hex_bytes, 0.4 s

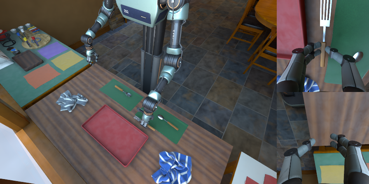R -426 853 1040, 0 100 -1, -61 0 -79, 40, tips 0 -29 145, 12 27 147, -12 28 147. L 55 897 423, -5 100 -5, 60 7 80, 10, tips 0 15 145, 12 -12 147, -12 -12 147. Base. Camera 1724, 0 78 62, 100 0 0

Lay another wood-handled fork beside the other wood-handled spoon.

800800800800800800AF38008008008008008008008008006FC9057F27FB80384FFFF800800800800800800800800800800800800
